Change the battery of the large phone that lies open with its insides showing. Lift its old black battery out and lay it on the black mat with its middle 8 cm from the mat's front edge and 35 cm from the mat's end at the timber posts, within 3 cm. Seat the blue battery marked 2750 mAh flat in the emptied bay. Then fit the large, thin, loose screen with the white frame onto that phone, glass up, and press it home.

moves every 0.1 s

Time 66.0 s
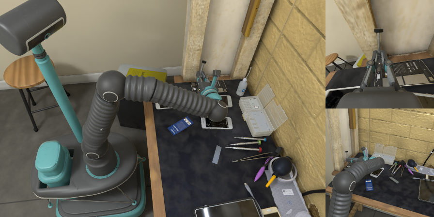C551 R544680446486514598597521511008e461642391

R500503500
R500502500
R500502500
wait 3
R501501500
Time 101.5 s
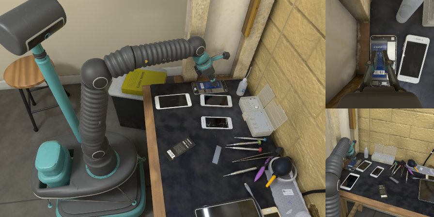C551 R561691447546588509516502401009e446638402

R498500499498497501500
R498502499499497501500
R498504499
R498505500
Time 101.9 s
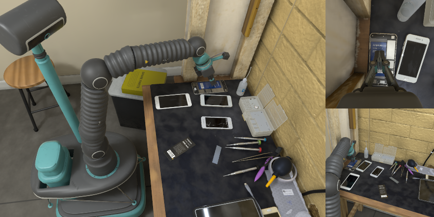C551 R560692447544589509520500402000e446638402

R499505500
R499504501
hold
R499502502
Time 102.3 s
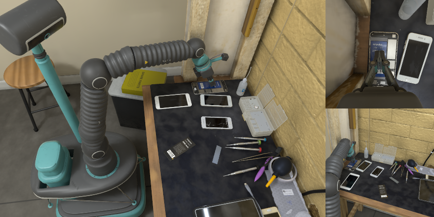C551 R560693447545589509520500402000e446638402

R500502503
hold
R500500502
R500495501
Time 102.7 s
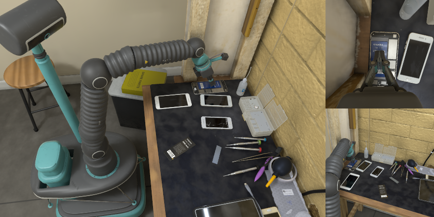C551 R560693448544589509519500402000e446638402

R500490499500500498540
R499486495501501494540
R497484491502502490540
R496485488502503486540
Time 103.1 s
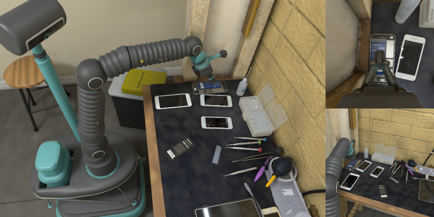C551 R559688446552585509518500402000e441637400

R496486487502504484540
R495487487503504483540
R495488487503503484539
R496491490502502488500
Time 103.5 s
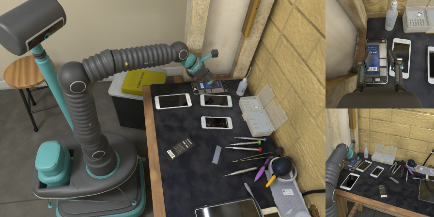C551 R557683440571570509513500401056e429636394

R498494494501502492500
R499497497
R499500499500500498500
hold
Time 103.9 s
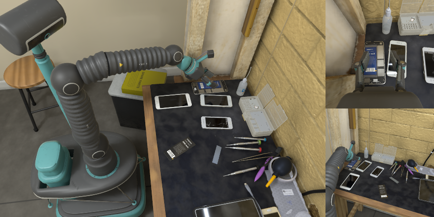C551 R556681439576564509511500401056e425636393

hold
hold
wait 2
R493499497500500500534
R483499493
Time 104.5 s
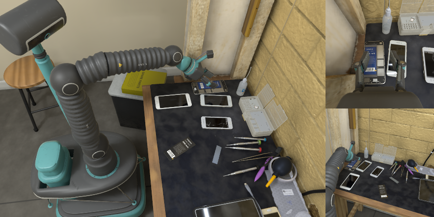C551 R555681438576564509512500401056e424636392

R471499487
R462501483
R455503480
R452506479
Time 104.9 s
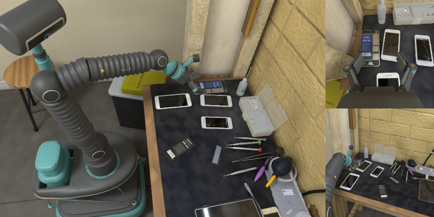C551 R540681432577564509512500401091e409637385

R452509479
R456513481
R468516486
R481518492
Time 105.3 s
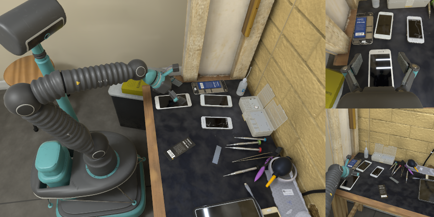C551 R522686424577563509512500401090e391642376

R491516497
R497511499
R500506500
hold
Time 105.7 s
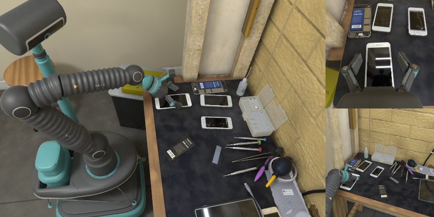C551 R520692423576564509512500401090e389643375

hold
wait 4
R500501501
R500503501
R499506501
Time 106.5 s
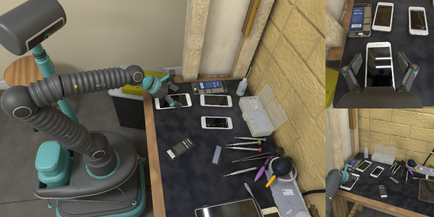C551 R520692423576564509512500401090e390643375

R499508501
R499507501
R500505501
R500503500
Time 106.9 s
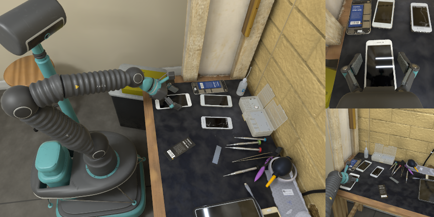C551 R519695424576564509512500401090e390643375

hold
hold
R500499500500500500460
R500500500500500500460
R500501500500500500460
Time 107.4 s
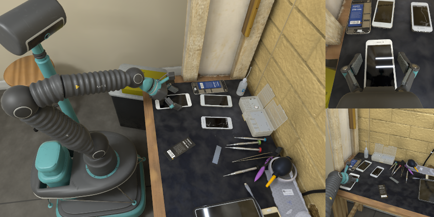C551 R519696424576564509512500401090e390643375

hold
R500500500500500500460
R501502500500500501490
R501502500500500501490
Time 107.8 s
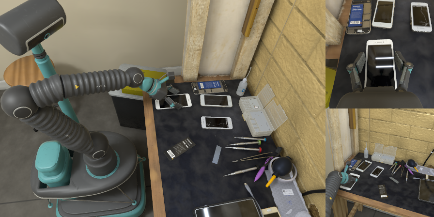C551 R519695424576564509512500401076e390643375

R501502500500500500490
R501502500500499500490
hold
hold
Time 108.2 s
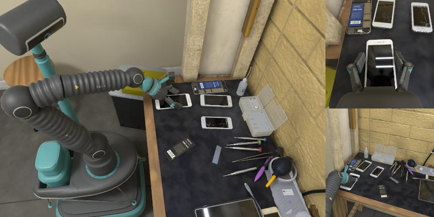C551 R519695424576564509512500401076e390643375

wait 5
R501499500
R501495500
R501489501
R503485502
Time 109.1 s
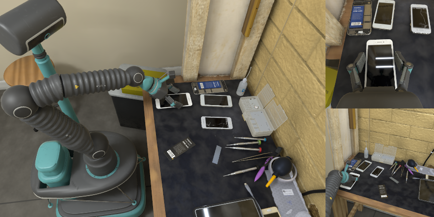C551 R520693424576564509512500401076e390643375

R509484505
R517487508
R526491513500501499500
R533495516
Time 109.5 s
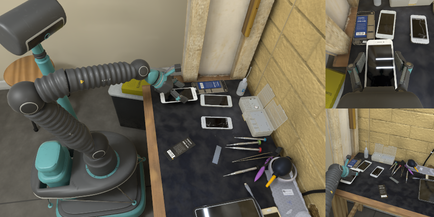C551 R526687427576564509512500401076e397640378

R535498517
R533500516
R530503516
R528504514500500500500
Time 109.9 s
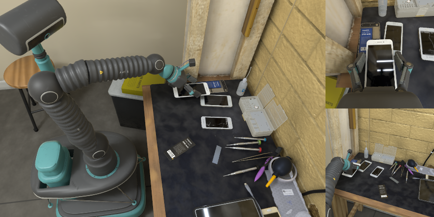C551 R541688434576564509511500401076e411637386

R521503510
R514502507
hold
hold
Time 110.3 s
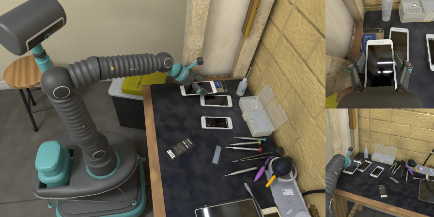C551 R547689438576564508511500401076e418636389

hold
R500500500
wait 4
R504500501
R508501502
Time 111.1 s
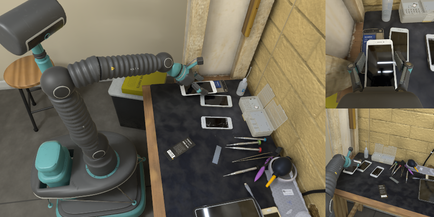C551 R548689438576564509511500401076e419636389

R515502503
R520502505
R523503507
R522502507
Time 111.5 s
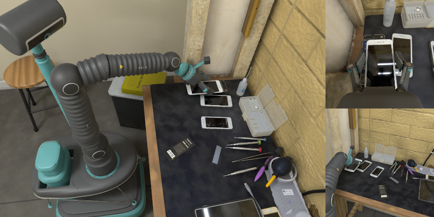C551 R556690440576564508511500401076e426636393

R518503508
R513504509
R507505509
R503504508
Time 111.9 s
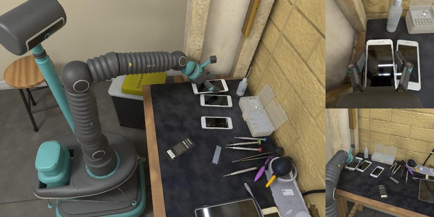C551 R562691443576564508511500401076e432636396

R501504505
R500504501
R500503500
hold
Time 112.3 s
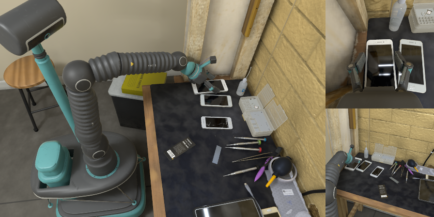C551 R562693445576564509511500401076e433636397

hold
hold
R500501499
hold
hold
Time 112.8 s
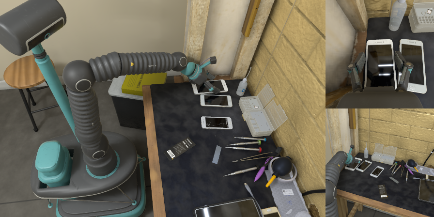C551 R562694445576564509511500401076e433636397

R500500500500500500510
R500500500500500500507
hold
hold
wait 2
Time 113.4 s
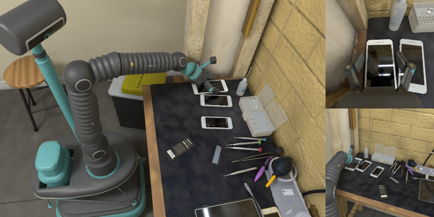C551 R562694445576564509511500401083e434636397

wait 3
R500501500
hold
R500501501
R500502501500500500460
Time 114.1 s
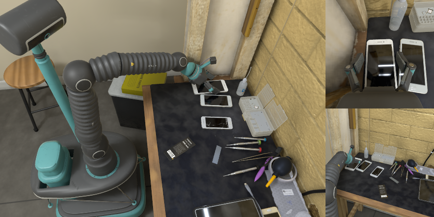C551 R562694445576564509511500401083e434636397

R500502501500500500460
R500501500500500500460
hold
hold
hold
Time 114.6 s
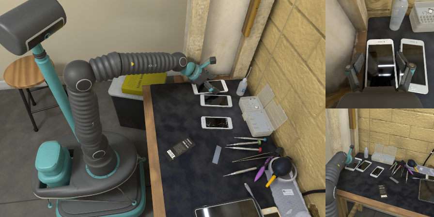C551 R562694445576564508511499401083e434636397

hold
R500501500500500500460
R500501500500500500490
R500501500501500500490
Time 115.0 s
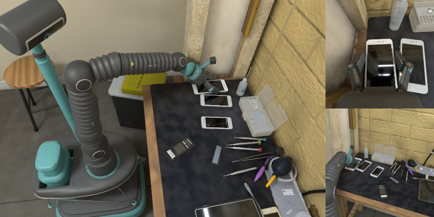C551 R562694445576564508511499401076e434636397

R500501500500500501490
hold
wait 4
R500501500501500500510
R500501500501500500506
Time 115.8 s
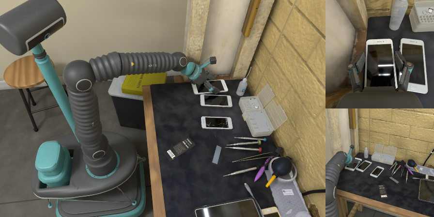C551 R562694445576564508511500401076e434636397

hold
hold
hold
hold
hold
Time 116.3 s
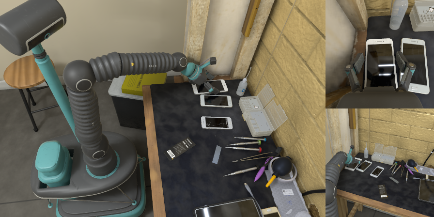C551 R562694445576564509511500401083e434636397

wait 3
R500497500
R500494500500500500460
R499492500500500500460
R498491500500500500460
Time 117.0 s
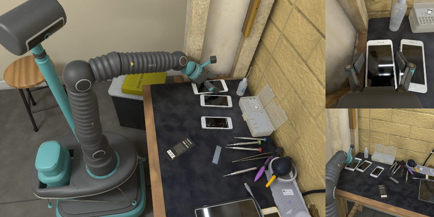C551 R562693445576564509511500401082e433636397

R496492499500500500460
R494495499500500500460
R493497499500500500460
R493498499500500500460
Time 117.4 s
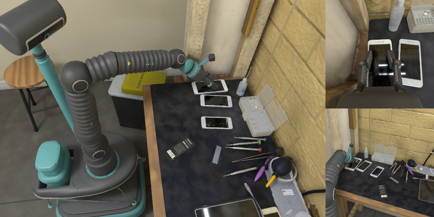C551 R560690445576564509511500401041e431636396

R493497499500500500464
R493497499
R494500499
R495503499
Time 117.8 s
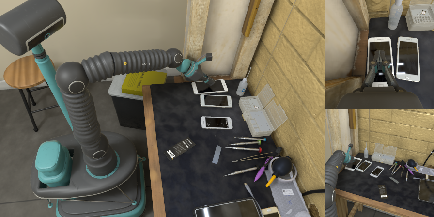C551 R557689444576564509511500401000e428636394

R497505500
R499506500
R500507500
R500505500
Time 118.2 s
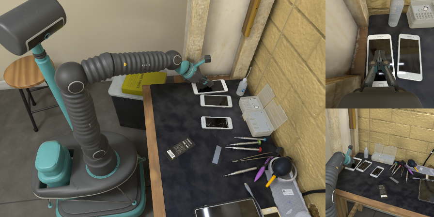C551 R556692444576564509511500401000e428636394

hold
R500501500
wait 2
R500502500
hold
R500504500
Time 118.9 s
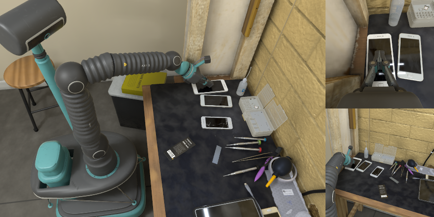C551 R556692444576564509511500401000e428636394

R500505500
R500506500
R500507500
R500508500
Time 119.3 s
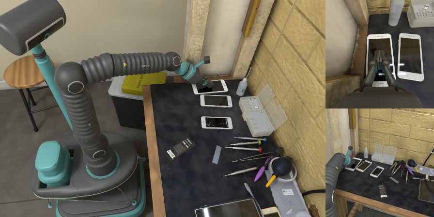C551 R556692444577563509511500401000e428636394

R501509500
hold
R501510500
hold
hold
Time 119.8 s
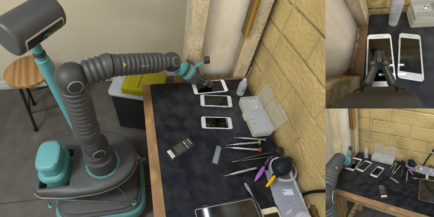C551 R556692444577563509511500401000e428636394

hold
R501506500
R501502500
R501495498
R501486496
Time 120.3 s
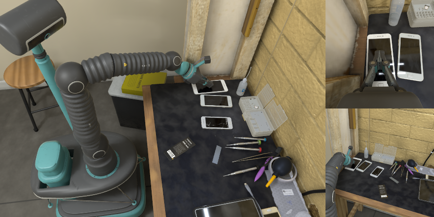C551 R556692444576564509511500401000e428636394

R499477490500502500500
R497473483500504500540
R488472478500504500540
R479474477500503500540
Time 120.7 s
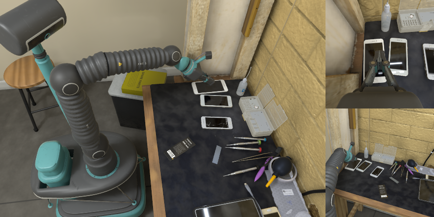C551 R554681438576565506507500400000e423636392

R469474476500503500540
R465476476500503500540
R463476476499503500540
R465479478499502500539
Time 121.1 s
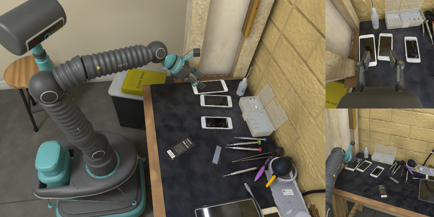C551 R540671427577564503503500400060e408637384

R473483484500502500500
R483490489
R493496495
R498498498
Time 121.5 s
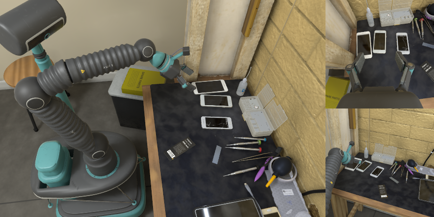C551 R531665422577564501502500400080e400639381

hold
hold
hold
hold
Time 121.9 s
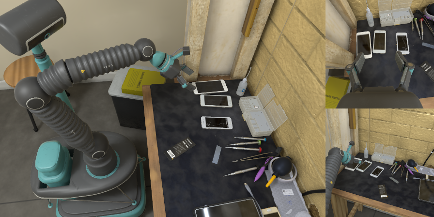C551 R531665422577564501502500400080e400639381

hold
hold
hold
hold
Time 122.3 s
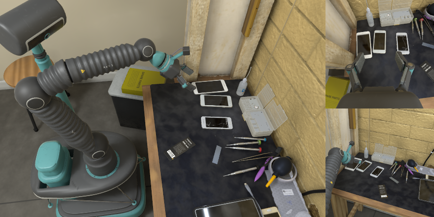C551 R531665422577564501502500400080e400639381

done
